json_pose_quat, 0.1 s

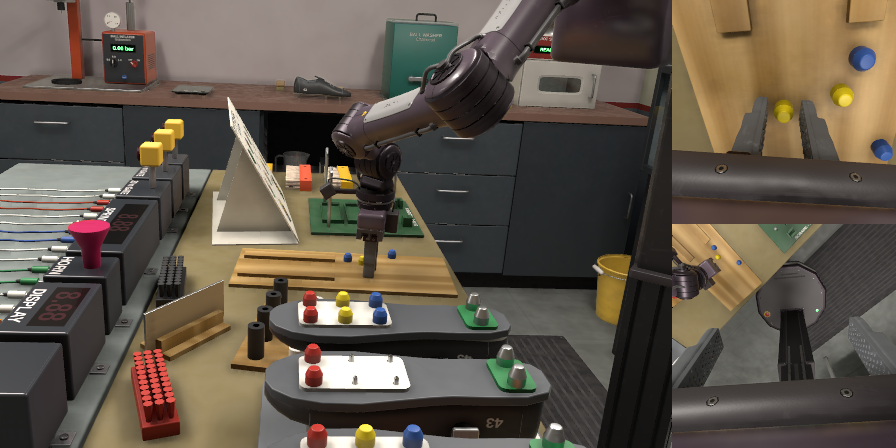R 376 23 589, 0 0 -100, 0 -100 0, 110. L 359 286 20, 0 0 -100, 44 -90 0, 27. Base. Camera -238 1269 487, 54 -78 -32, -81 -58 5
{"right": {"position": [0.376, 0.023, 0.589], "rotation": [0.000, 1.000, 0.000, 0.001], "gripper": 0.110}, "left": {"position": [0.359, 0.286, 0.020], "rotation": [0.001, 0.974, 0.227, 0.001], "gripper": 0.027}, "base": [0.000, 0.000, 0.000]}

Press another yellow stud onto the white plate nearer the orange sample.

{"right": {"rotation": [0.001, 1.000, 0.000, 0.000]}, "left": {"position": [0.359, 0.286, 0.021], "rotation": [0.001, 0.974, 0.227, 0.002]}}
